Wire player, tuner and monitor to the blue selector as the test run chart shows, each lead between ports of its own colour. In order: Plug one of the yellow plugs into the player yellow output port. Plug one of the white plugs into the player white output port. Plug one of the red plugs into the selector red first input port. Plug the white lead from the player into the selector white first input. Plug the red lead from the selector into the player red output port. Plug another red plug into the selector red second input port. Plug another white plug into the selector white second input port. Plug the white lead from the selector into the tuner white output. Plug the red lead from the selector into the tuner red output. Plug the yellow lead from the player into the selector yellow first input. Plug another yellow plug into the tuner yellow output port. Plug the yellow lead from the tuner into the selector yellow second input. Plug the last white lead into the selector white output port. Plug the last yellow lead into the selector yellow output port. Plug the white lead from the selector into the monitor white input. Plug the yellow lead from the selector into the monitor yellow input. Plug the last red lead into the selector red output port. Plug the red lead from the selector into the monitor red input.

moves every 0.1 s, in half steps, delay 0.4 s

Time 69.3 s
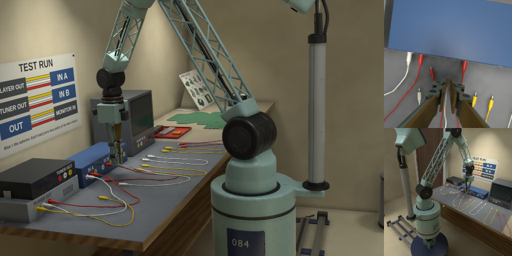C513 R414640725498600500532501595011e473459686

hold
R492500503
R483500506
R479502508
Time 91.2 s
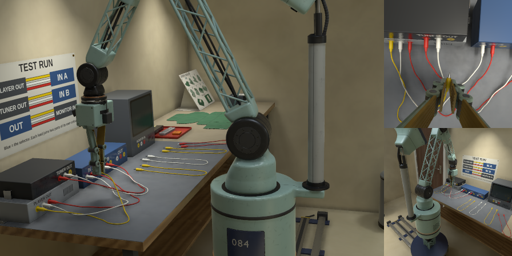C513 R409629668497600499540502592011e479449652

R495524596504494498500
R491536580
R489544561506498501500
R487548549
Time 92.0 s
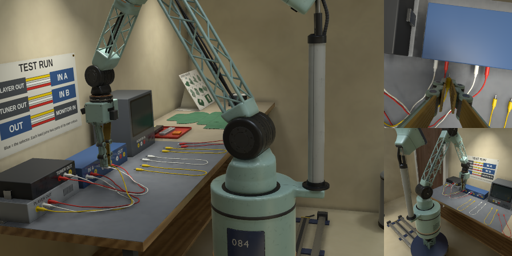C513 R408635707497600499533502594011e472457675

hold
hold
R492502503
R483502506
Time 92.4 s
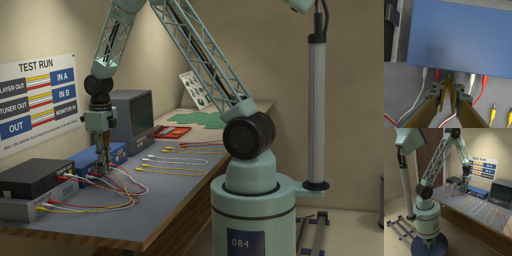C513 R405644713497600501533500594011e465462680

R479502508
R479500508
R477500508
R475500509
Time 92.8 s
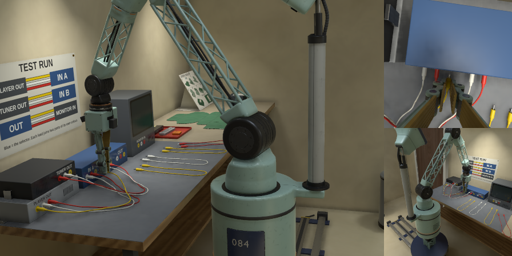C513 R404644714496600501533500594011e465461680

hold
hold
R498500502
R504500500
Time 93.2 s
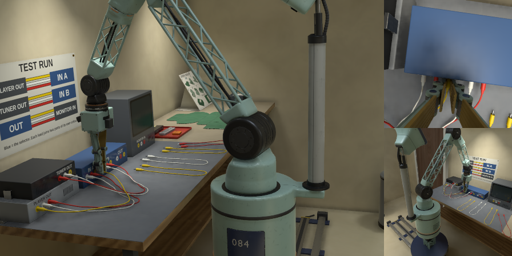C513 R401644715497600501533500594011e463463681

R504500498500500500500
hold
hold
R504500498500500500511
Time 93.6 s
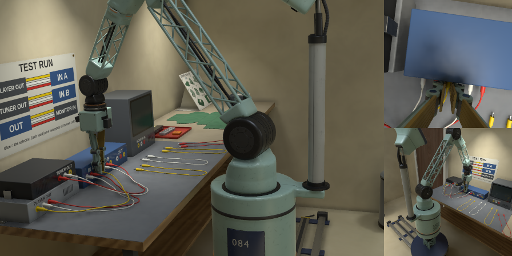C513 R399644715497600501533500594011e462464681

hold
hold
hold
R502496500
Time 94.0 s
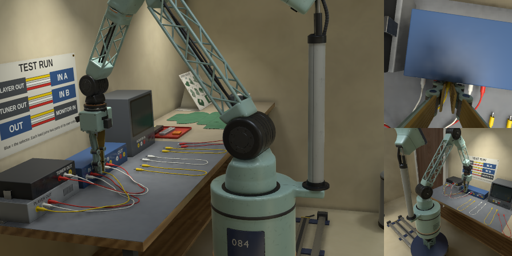C513 R400644715497600501533500594011e463463681

R508482503
R517464508500500500504
R536448520
R553446534
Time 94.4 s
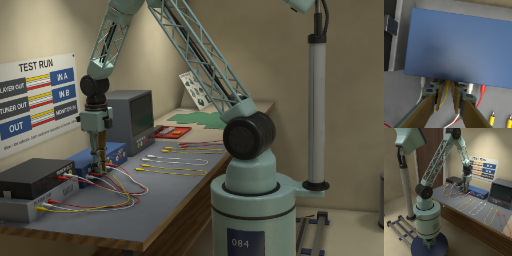C513 R400644715496600501533500594022e463463681

R567460552500502502500
R574480562502504504500
R579494567502504504500
R577496567504502502500
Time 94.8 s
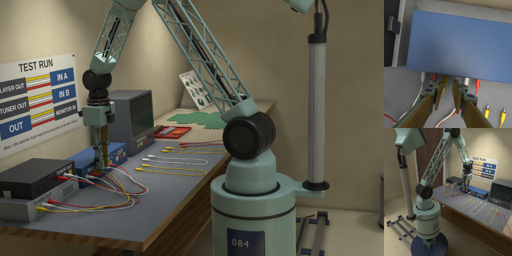C513 R404637717496600502533500594026e469459679

R573498564504504500500
R566498558504504500500
R551500544
R535500530
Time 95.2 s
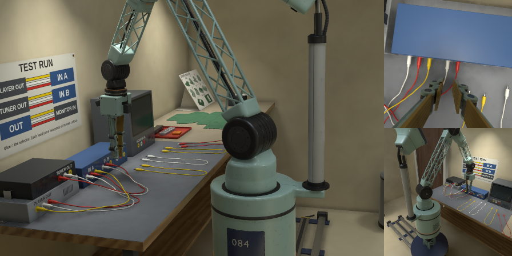C513 R418631729492600502534501594026e482454683

R516500516502500498500
hold
hold
hold
